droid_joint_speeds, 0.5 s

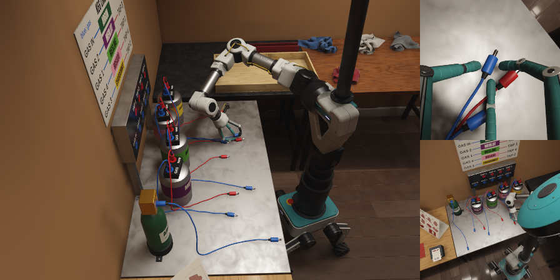R joints 114 63 -126 104 -70 93 124, 350 -309 16, -53 -1 -85, -3 100 0, 29, tips 0 -23 199, 19 11 199, -14 10 197. Torso joints 242. Base. Camera 848 792 1181, -22 -68 -70, -94 33 -2

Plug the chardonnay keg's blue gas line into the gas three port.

[-0.02, -0.01, 0.00, 0.00, 0.00, -0.02, 0.01, 0.90, 0.000, 0.012, 0.000, -0.008, -0.005, 0.001, 0.030, -0.013, -0.003, 0.000, 0.000, 0.000, 0.000]
